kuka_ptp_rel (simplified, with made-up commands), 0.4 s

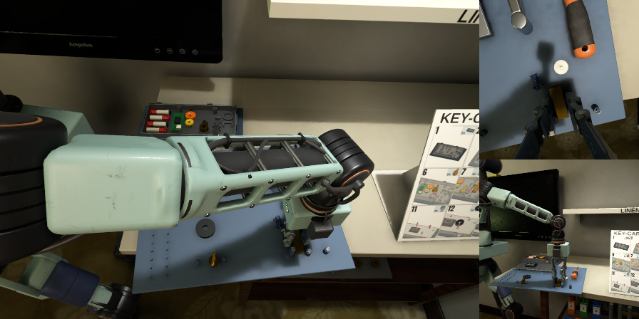R joints 33 64 58 83 -57 65 -71, 609 11 33, 0 1 -100, 96 28 0, 27. Torso joints 309. Base. Camera 506 -229 613, -7 59 -81, 99 16 3

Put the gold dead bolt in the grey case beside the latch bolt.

PTP_REL {A1 -0.01, A2 0.07, A3 -0.04, A4 -0.08, A5 -0.02, A6 -0.01, A7 -0.06}
GRIP(15.8)
